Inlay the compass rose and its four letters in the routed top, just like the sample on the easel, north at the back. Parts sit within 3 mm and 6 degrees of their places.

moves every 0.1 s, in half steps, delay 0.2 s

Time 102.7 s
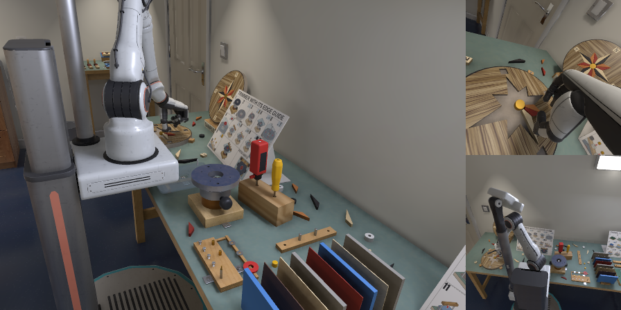C524 R437637634505599509547489587015t524541654i525592656m509562605r486557594l470556585e424489544

R575444440496524501500
R586438435496526501500
R588438434496526501500
R589440432496528501500
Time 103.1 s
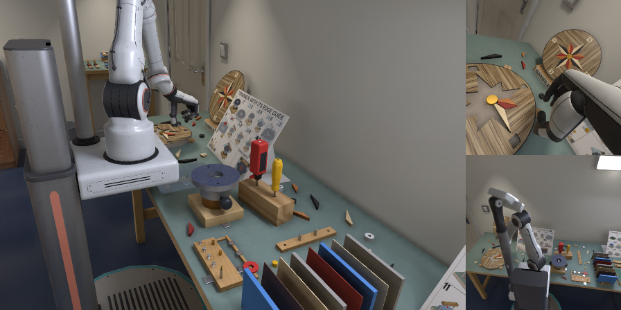C524 R452626622506600507561491579015t524541654i525592656m509562605r486558594l470556585e428482530

R588440431497530500500
R590440430496530498500
R588440431494530499500
R590442427496532501500
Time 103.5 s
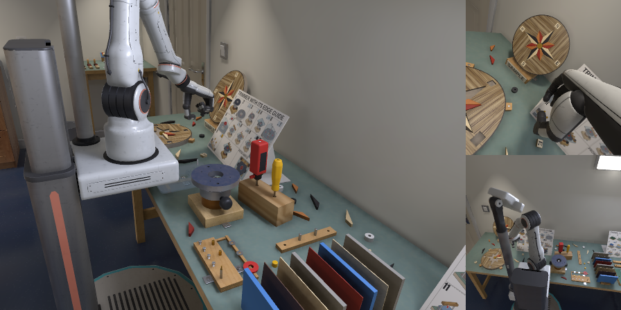C524 R471613607506600505576492564015t524541654i525592656m509562605r486558594l470556585e429477511

R586444425497532500500
R587446422498532497500
R589448421498532497500
R589450418497532500500
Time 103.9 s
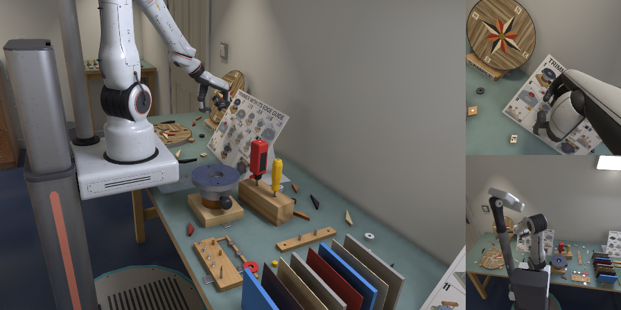C524 R490601592506600503589494546015t524541654i525592656m509562605r486558594l470556585e426476497

R587452419497532500500
R589454418498534497500
R586458420498532497500
R587460419498532497500
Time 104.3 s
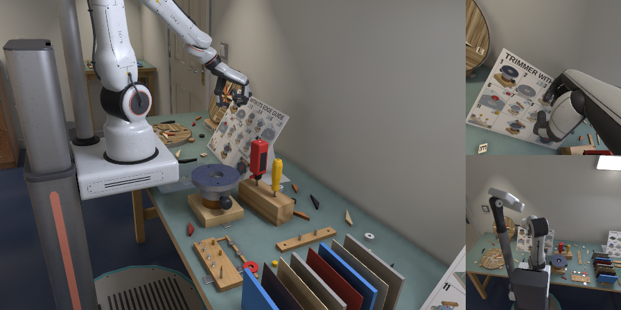C524 R509590575505600502597494524015t524541654i525592656m509562605r486558594l470556585e420477490

R587464419497532500500
R588468416497530500500
R588474414497528500500
R588482409498530501500
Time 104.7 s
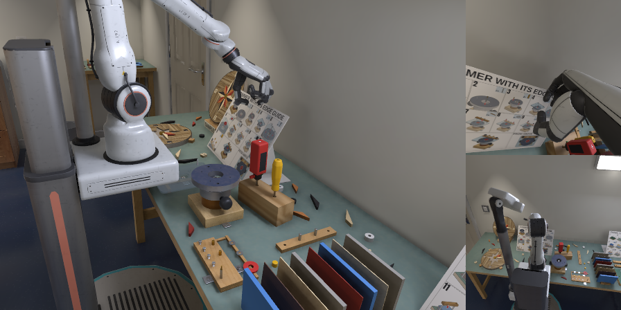C524 R527583558505600500600495501015t524541654i525592656m509562605r486558594l470556585e419477492

R585492411498530501500
R580500415496528501500
R575508416496526501500
R570516419496524501500
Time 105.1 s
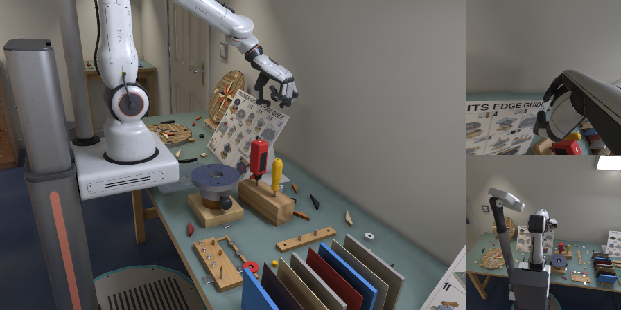C524 R545580540502600500598498480015t524541654i525592656m509562605r486558594l470556585e425476497

R567528421496522501500
R568544423498522501500
R568562430502520499500
R565582440504520495500
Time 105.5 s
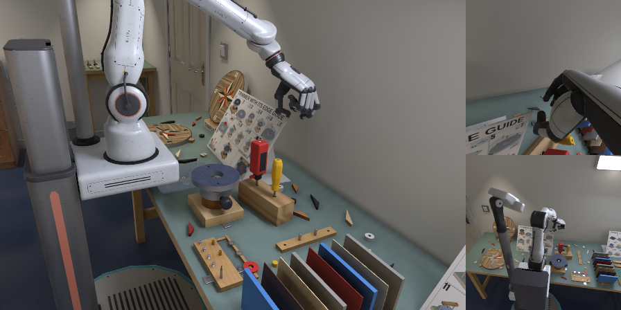C524 R560584523499600498593500464015t524541654i525592656m509562605r486558594l470556585e437477502

R560598450503518490500
R556608461502516489500
R549610468502512489500
R540612467502508489500
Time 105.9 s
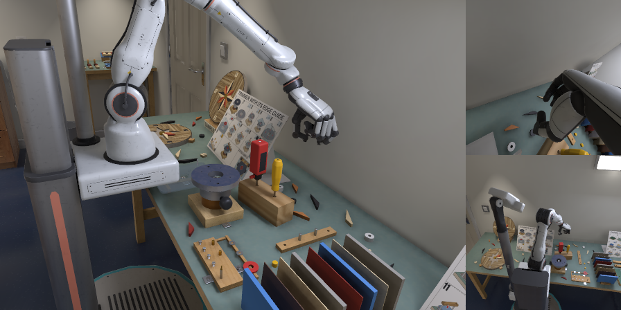C524 R574603511501600502587500451015t524541654i525592656m509562605r486558594l470556585e455482504

R530610467
R518600470498502494500
R504584475494500495500
R491568477492498496500
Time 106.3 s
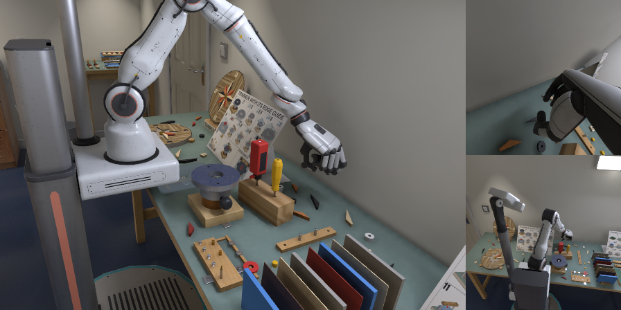C524 R583627504505600503585497447015t524541654i525592656m509562605r486558594l470556585e474490505

R486548483493496497500
R485534489493498497500
R486524490493500497500
R489514495
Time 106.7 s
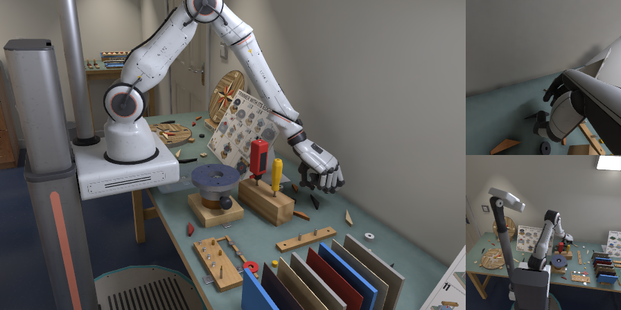C524 R582640499507600498586493449015t524541654i525592656m509562605r486558594l470556585e482497504

R493506497
R496502498
hold
hold
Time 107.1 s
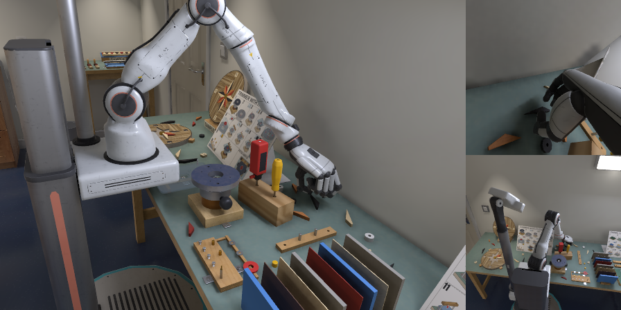C524 R580643498508600496585491449015t524541654i525592656m509562605r486558594l470556585e484498505

hold
hold
hold
R496498501
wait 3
R501504484499502498500
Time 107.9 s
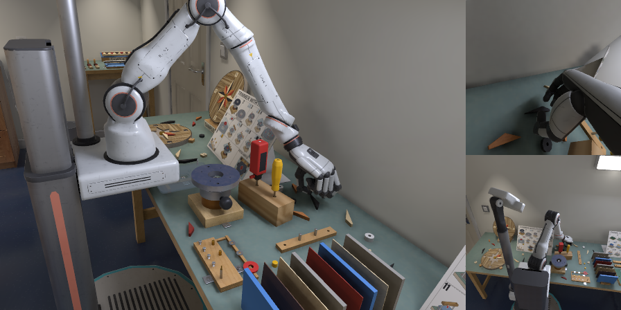C524 R580643498508600496585491449015t524541654i525592656m509562605r486558594l470556585e484498505

R505512472
R502518479
R500516490
R499512498
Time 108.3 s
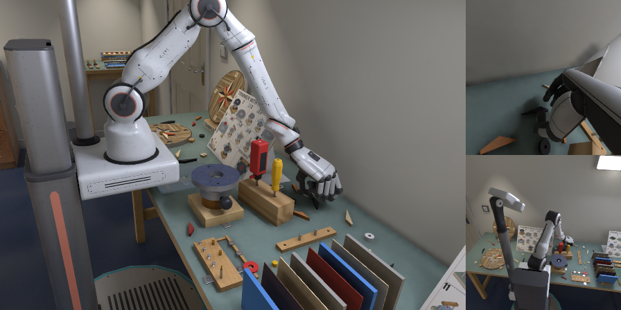C524 R581645494508600495585491448015t524541654i525592656m509562605r486558594l470556585e485499504

R499508498
hold
hold
hold
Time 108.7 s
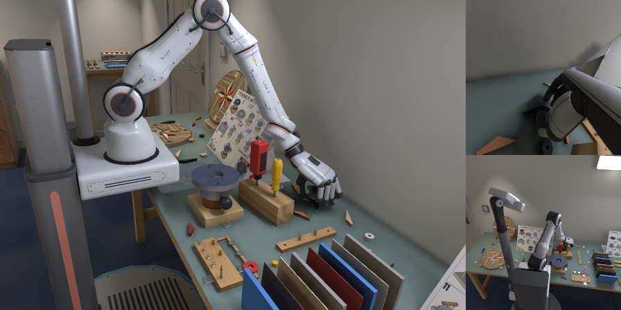C524 R581648494508600495585491448015t524541654i525592656m509562605r486558594l470556585e488501504

Rt500505500i500495500
hold
Ri500495500
Rt500502500i501495500
Rt500502500i501495500
Rt500502500i501495500
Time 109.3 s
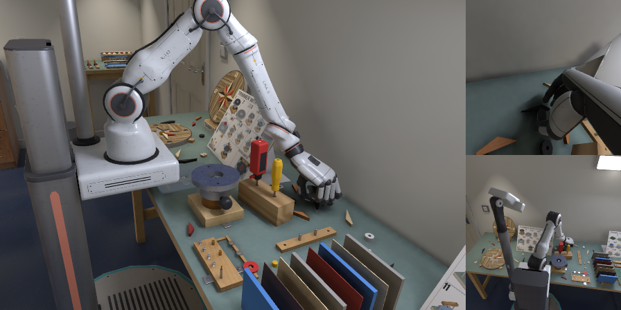C524 R581648494508600495585490448008t524546655i525588657m509562605r486558594l470556585e488501504

Rt500503500i500495500
Rt500504500i500495500
Rt500504500i500495500
Rt500504500i501495500
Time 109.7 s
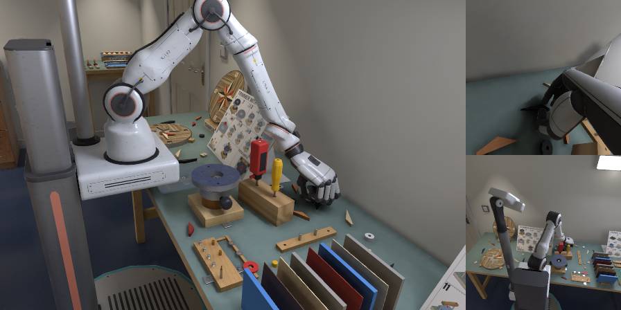C524 R581648494508600495585490448003t524548655i526582657m509562605r486558594l470556585e488501504

Rt500501499i500498498m500500499r499500499l501500499
Rm500500497r499500497l501500497
Rm500500496r500500496l500500496
Rm500500496
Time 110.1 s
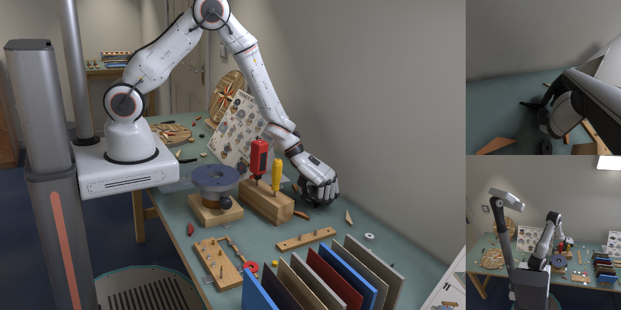C524 R581648494508600495585490448000t524550656i526579658m509562605r486558594l470556585e488501504

hold
Ri500499500r500501498l501500499
hold
Rt500501500r500500499
